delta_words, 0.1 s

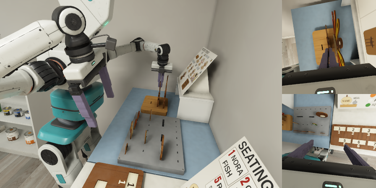R -107 250 468, 22 95 21, -20 25 -95, 128. L 157 373 1070, 6 95 30, 98 0 -18, 3. Base. Camera 531, 3 39 92, 100 -7 0

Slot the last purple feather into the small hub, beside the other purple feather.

R right 0 L down 3 tipaway 0 close 3 B500500500
